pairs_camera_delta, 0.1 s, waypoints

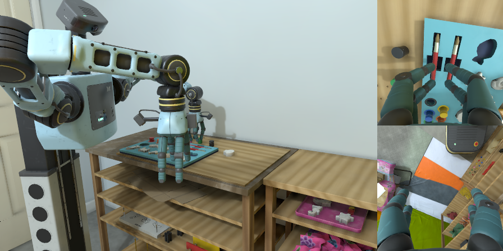R -30 94 680, 4 97 22, 13 -22 97, 112, tips 19 -66 131, 19 66 131, -19 66 131, -19 -66 131. L 37 61 1430, 4 97 22, -51 21 -83, 17, tips 18 17 131, 19 -17 131, -19 -17 131, -19 17 131. Base. Camera 452, -4 -97 -22

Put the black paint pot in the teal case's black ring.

R: position x=+1 y=+0 z=+1 rotation rx=+0.0 ry=+0.0 rz=+0.1 index index_x=+0 index_y=+0 index_z=+0 middle middle_x=+0 middle_y=+0 middle_z=+0 ring ring_x=+0 ring_y=+0 ring_z=+0 | L: position x=+71 y=-10 z=+54 rotation rx=-0.8 ry=-19.8 rz=-4.4 grip=-1 thumb thumb_x=+0 thumb_y=+1 thumb_z=+0 index index_x=+0 index_y=+0 index_z=+0 middle middle_x=+0 middle_y=-1 middle_z=+0 ring ring_x=+0 ring_y=+0 ring_z=+0 | base forward=+0 left=+0 turn_left=+0.0
